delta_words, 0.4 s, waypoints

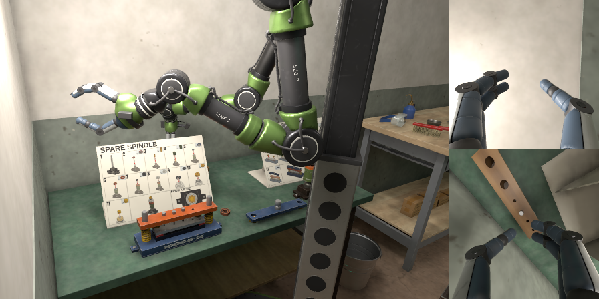R -219 548 1373, 2 100 1, 1 1 -100, 24, tips 0 -21 145, 12 20 146, -12 20 147. L -341 204 757, -100 -4 -1, -4 100 0, 50, tips 0 35 145, 12 -33 146, -12 -33 147. Base. Camera 1489, 2 37 93, 100 -4 0

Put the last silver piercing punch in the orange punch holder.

R right 9 down 73 away 10 cw 1 tipleft 1 close 1t500500500i500499500m500500500 L right 0 open 1t500500500i500500500m500499500 B500500500
